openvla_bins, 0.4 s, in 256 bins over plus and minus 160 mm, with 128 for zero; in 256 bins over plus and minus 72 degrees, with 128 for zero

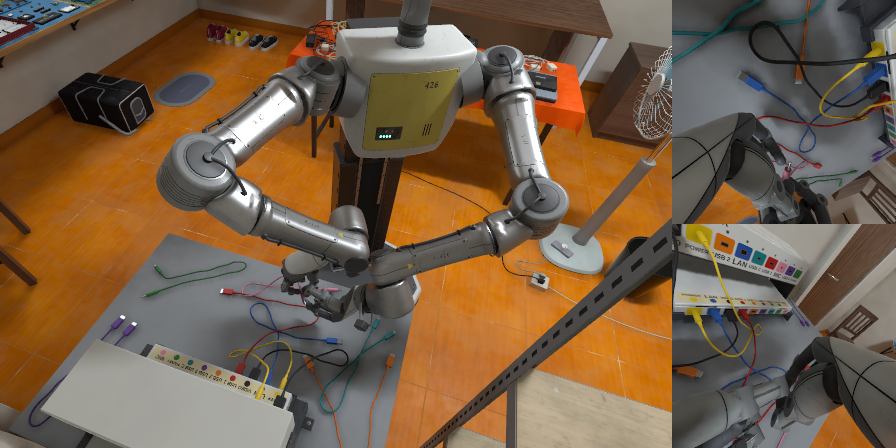R -86 166 924, -4 65 76, -98 13 -16, 0, tips 18 42 122, 20 61 123, 7 48 68, -11 47 60. L -77 180 912, -93 -29 21, 4 -66 -75, 10, tips 17 -32 122, 18 -70 124, 7 -47 80, -11 -43 72. Base. Camera 923, 4 -65 -76

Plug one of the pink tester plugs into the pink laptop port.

128 128 128 128 128 128 1 128 128 128 128 128 128 128 128 128 128 128 128 126 128 128 128 128 128 5 129 124 128 129 133 128 128 128 128 128 128 128 128 128 128
